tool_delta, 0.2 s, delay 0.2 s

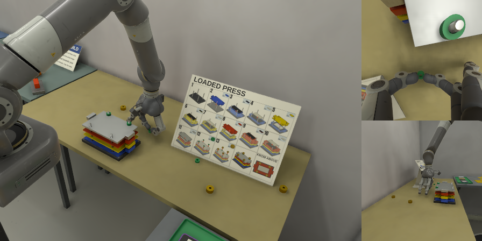R -76 766 984, -1 100 2, -70 -2 71, 9, tips 0 -19 159, 30 108 170, 0 13 161, -30 99 174. Base. Camera 794, 4 58 81, 100 -7 0

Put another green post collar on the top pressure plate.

R500501496500500500491t500510495i500500500m500485492r500496502 B500500500
